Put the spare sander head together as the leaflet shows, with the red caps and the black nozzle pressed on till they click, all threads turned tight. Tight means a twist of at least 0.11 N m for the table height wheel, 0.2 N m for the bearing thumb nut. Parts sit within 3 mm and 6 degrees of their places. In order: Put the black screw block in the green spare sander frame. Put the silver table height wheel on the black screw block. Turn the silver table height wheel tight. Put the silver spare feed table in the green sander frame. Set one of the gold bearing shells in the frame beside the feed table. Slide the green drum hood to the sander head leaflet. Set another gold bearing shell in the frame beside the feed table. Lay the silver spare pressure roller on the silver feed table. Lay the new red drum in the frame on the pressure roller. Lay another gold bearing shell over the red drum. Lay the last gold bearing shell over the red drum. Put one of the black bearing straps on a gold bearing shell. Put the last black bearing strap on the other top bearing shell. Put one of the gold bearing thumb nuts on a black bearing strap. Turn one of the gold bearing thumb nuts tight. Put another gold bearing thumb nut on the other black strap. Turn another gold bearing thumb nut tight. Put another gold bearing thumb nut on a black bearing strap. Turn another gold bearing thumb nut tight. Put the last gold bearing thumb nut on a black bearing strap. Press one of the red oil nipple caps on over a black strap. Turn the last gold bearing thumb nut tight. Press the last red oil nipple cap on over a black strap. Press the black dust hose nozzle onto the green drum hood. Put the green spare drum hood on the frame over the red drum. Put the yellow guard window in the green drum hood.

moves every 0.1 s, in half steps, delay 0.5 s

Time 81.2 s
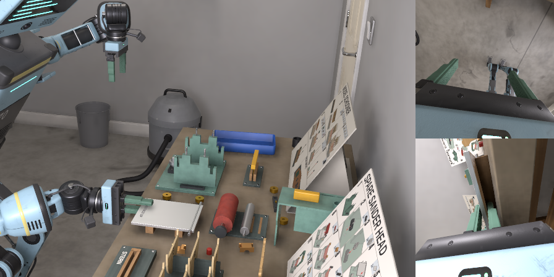C522 R471678570598500482500600500007e345686553 L426635723500600500483500402110e402606790

R503442516e513508513
R508414533e531506518
R510408551e548498519
R513408561e558492520
R513414565e564490525
R513418567e567490533
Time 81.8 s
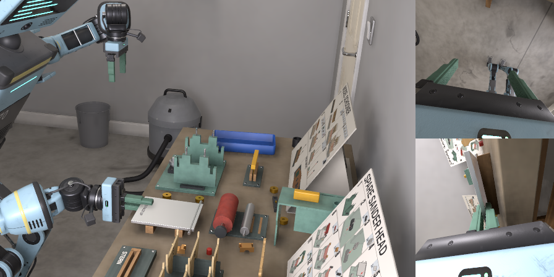C522 R472673572598502482498600501007e347686554 L426635722500600500483500402110e402606790

R513420569e571488539
R515422573e574484545
R516426577500498494500e572482553
R516428579e571478559
R516434581498500496500e569474563
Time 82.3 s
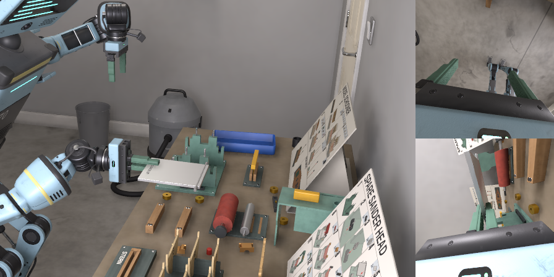C522 R475650588598502482498600501007e363684561 L426635723500600500483500402110e402606790

R516440585e565470569
R517448589e555470572
R519466595e546472575
R519484597e536478574
R517518589e515496565
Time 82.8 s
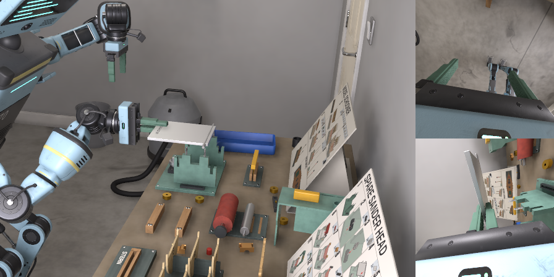C522 R479631609598501482500600501007e383679576 L426635723500600500483500402110e402606790

R514550577e498512550
R510578557e482526531
R507590538e473532518
R504596522e468534506
R501588512e470530500
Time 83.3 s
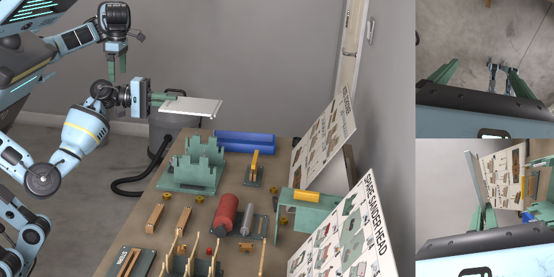C522 R485627636598500482500600501007e394673596 L426635723500600500483500402110e402606790

R500570506e478522498
R500550504e484514499
R500524504e492506501
Re498502500
hold
